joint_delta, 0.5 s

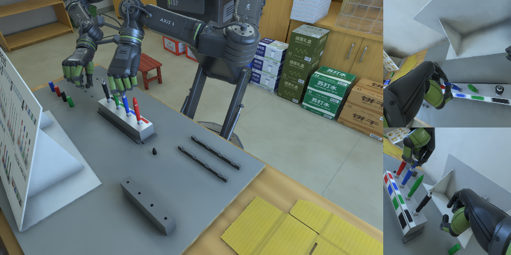R joints 63 55 -84 117 7 -36 71, 530 -112 924, 45 25 -85, 75 41 52, 10, tips 18 29 106, 18 65 108, 6 43 74, -10 40 66, -22 39 59. L joints 74 22 -75 105 38 -104 90, 513 57 957, 3 -2 -100, -95 -32 -3, 1, tips 18 -34 106, 19 -56 108, 7 -45 63, -10 -42 56, -22 -42 51. Torso joints 410. Base. Camera 917 565 1361, -62 -42 -66, -54 84 -3

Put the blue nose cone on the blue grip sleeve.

Rt501499500i501501500m500500500r500500500l500500500 L495495491491492502497499t500494498i501507496m500500500r500500500l501501501 B500500500
